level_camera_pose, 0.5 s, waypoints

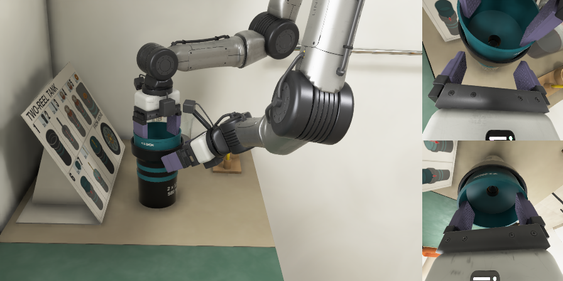R -106 456 1065, 0 100 0, 74 0 67, 81. L -48 496 1033, -75 53 40, 47 0 88, 94. Base. Camera 637, 2 40 91, 100 -4 0
R473614516500600500574500567081 L488624508425553540547500588094 B500500500

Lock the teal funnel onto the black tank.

R475616516501600499592499540094 L485624510
